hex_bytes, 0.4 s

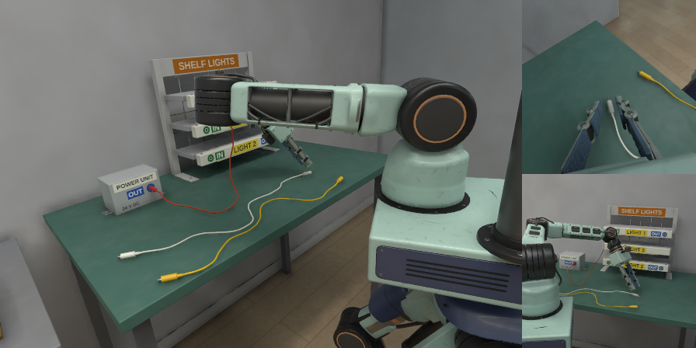R 112 335 1010, 54 81 21, 36 0 -93, 31. Base. Camera 1193, -3 34 94, 100 9 0

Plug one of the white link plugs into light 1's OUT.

7CB8038527FA803808D78800800800
